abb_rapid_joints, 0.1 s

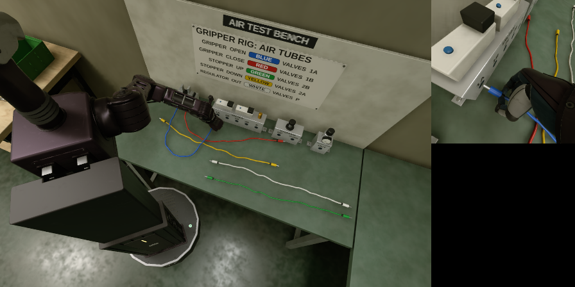R joints 56 2 125 97 -34 -51 14, 262 -472 29, 49 9 -87, -59 -69 -41, 0, tips 14 30 91, 15 47 92, 5 37 54, -9 35 49, -18 34 44. Torso joints 864. Base. Camera -357 -259 1046, 44 -16 -89, -33 -94 1
MoveAbsJ [56.3,1.9,125.2,97.0,-33.6,-50.6,13.6], vmax, fine, tool0;
g_MoveTo 0.0;
Set_thumb [14.2,29.6,90.8];
Set_index [15.5,46.6,91.7];
Set_middle [5.1,36.9,54.4];
Set_ring [-8.8,35.1,48.5];
Set_little [-18.1,34.3,44.2];
Set_torso [863.6];
Set_base [0.0,0.0,0.0];

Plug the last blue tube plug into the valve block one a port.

MoveAbsJ [56.4,1.9,125.2,96.7,-33.9,-50.3,13.8], vmax, fine, tool0;
Set_thumb [14.8,35.3,88.0];
Set_index [16.1,42.5,89.7];
Set_ring [-9.1,35.4,48.4];
Set_little [-17.7,34.2,44.3];
Set_base [-0.1,0.0,0.0];
